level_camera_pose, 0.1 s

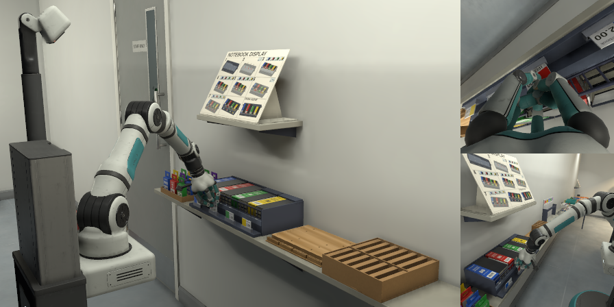R -84 584 1938, 34 92 20, 76 -39 52, 2, tips 0 -2 142, -14 4 118, 6 11 148, -6 11 148, 20 7 92. Base. Camera 637, 0 19 98, 100 2 0
R479646735534592520576461552002t500500500i500500500m500500500r500500500l500500500 B500500500

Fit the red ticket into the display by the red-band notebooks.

R479648734532591526577459549000t500506496i497501495m496495497r504494497l500500503
